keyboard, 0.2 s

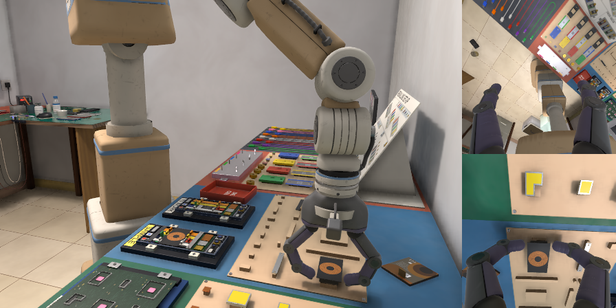R 149 333 492, 0 100 0, -95 0 31, 41, tips 0 -30 130, 0 28 130. L 29 -142 1275, 0 100 0, 42 0 -91, 126, tips 0 75 146, 0 -74 147. Base. Camera 1145, 0 26 97, 100 0 0

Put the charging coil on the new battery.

R> x13 thumb 0 8 0 index 0 -5 0
